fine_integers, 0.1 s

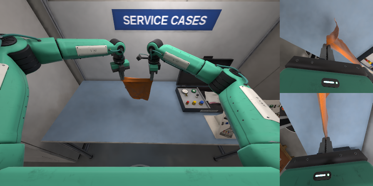R 668 -82 323, -1 0 -100, 100 -1 -1, 2. L 670 125 325, 0 0 -100, 41 -91 0, 3. Base. Head 0 46. Camera 138 1 723, 69 0 -72, 0 -100 0
66761,-8205,32332,-22294,-22075,63,233,66952,12452,32456,-30729,-6531,18,253,0,0,0,0,7980

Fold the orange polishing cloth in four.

69907,-7986,31722,-22473,-22059,76,33,70197,12853,31946,-30360,-8133,-99,0,-2,-5,1,12,7979
